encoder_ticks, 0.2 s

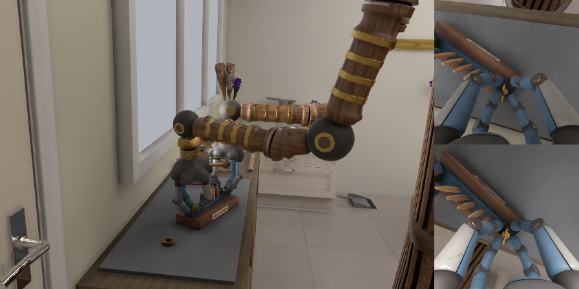R joints 29 16 -53 83 22 -88 123, 609 -77 80, -1 18 -98, -17 -97 -18, 33, tips 0 -26 179, 26 0 179, 0 27 179, -26 0 179. L joints -10 10 5 84 10 -93 -13, 609 133 81, -1 -19 -98, -95 31 -5, 32, tips 0 26 179, 26 2 179, 2 -26 179, -27 -11 178. Torso joints 697. Base. Camera 67 1138 568, 41 -88 -24, -90 -43 3
2382,2226,1444,2988,2302,1044,3445,33,0,-26,179,26,0,179,0,27,179,-26,0,179,1932,2158,2108,3005,2165,988,1903,32,0,26,179,26,2,179,2,-26,179,-27,-11,178,697,0,0,2048

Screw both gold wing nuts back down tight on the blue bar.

2382,2226,1444,2988,2302,1044,3446,32,0,-25,179,26,0,179,0,26,179,-26,0,180,1932,2157,2107,3006,2165,990,1900,32,0,26,179,25,1,179,-2,-26,179,-26,0,179,697,0,0,2048
